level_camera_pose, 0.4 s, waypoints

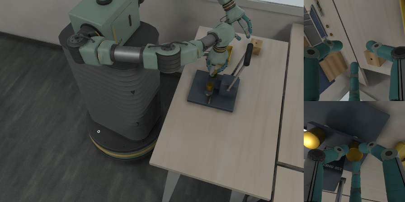R 243 1063 904, -4 100 0, 47 2 88, 25, tips 0 -20 146, 19 6 146, -15 14 146. L 407 995 1072, 52 71 -47, -76 64 11, 50, tips 0 33 146, 28 -17 146, -29 -16 146. Base. Camera 1163, -4 82 57, 100 5 0
R561766476496600500547502588025t500500500i500500500m500500500 L602749518552571453424564511050t500500500i500500500m500500500 B500500500

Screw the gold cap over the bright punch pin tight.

R561764476496600500547502588028t500499500i502500500m498501500 L602749518552571452424564511050
